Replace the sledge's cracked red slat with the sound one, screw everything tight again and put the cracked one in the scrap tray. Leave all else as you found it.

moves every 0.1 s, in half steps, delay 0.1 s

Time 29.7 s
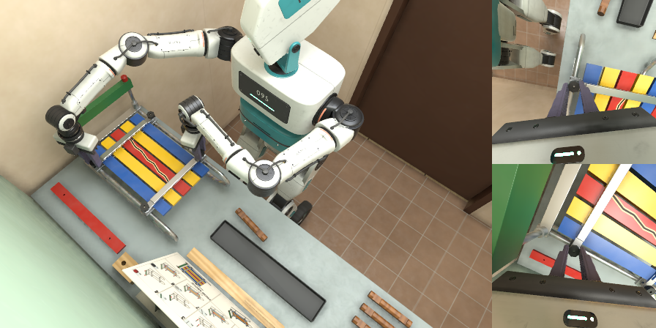C561 R368780404500600500595500469027e413703464 L461780415500600500467500406027e513718361

R500500500500454500490 L500500500500454500500e500494500
R500500500500412500500 L500500500500412500500
R500498500500392500500 L500500500500392500500
R500498500500390500500e500506500 L500500500500390500500
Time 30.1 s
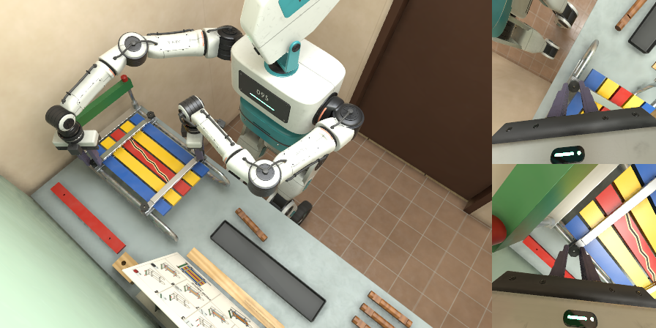C561 R368780404500600500600500502027e413704464 L461780415500600500500500400027e513718361

R500498500500390500500 L500500500498390499500e498492504
R500498500500390500500 L499500502498390499500
R500498500500390500500e499502502 L501500503500390500500
R500498500500390500500 L499498502500390500500
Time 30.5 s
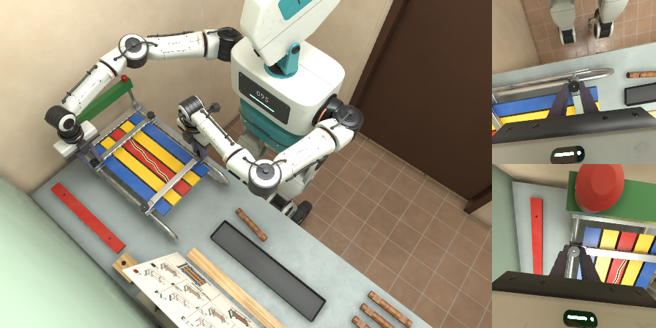C561 R368780404500600500557500582027e412706464 L461779415500600500581500441027e513717361

R500498500500388500500 L499500502500390500500
R500498500498390499500e499502502 L499500502500390500500
R500498500498390499500 L499500502500390500500
R500498500500390500500 L498498504500390500500
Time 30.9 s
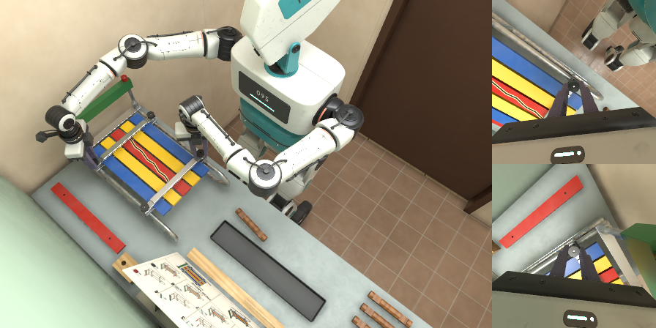C561 R368780404500600500477500597027e412706464 L461779415500600500598500520027e513717360

R500498500500390500500 L498498504500390500500e499492502
R500498500500390500500 L498498504500390500500
R500498500500390500500e501500503 L496500503500390500500
R500498500500390500500 L496500503500390500500
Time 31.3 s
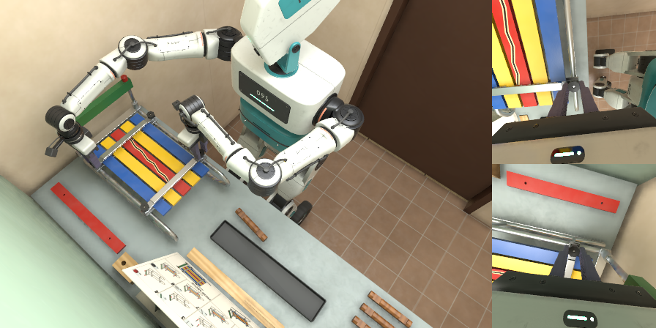C561 R368780404500600500413500548027e412708465 L461779415500600500551500586027e513716361

R500498500500390500500 L497500501502388501500
R499498502500390500500e500498504 L497500501502388501500e502494501
R499498502500390500500 L497498501500390500500
R499498502500390500500 L497498501500390500500
